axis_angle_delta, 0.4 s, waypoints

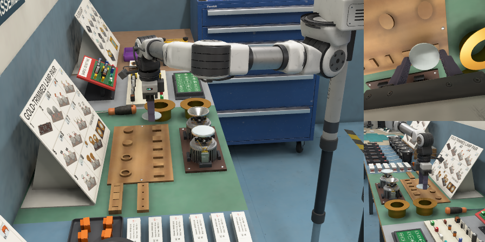R 711 -204 80, 0 -1 -100, -6 -100 1, 62. Base. Camera 766 1242 741, -10 -90 -43, -99 12 -2

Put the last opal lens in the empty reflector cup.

position: -8.5 3.0 4.1; rotation: 0.21 0.98 0.01 0.5; gripper: 5.6
base: 0.0 0.0 0.0
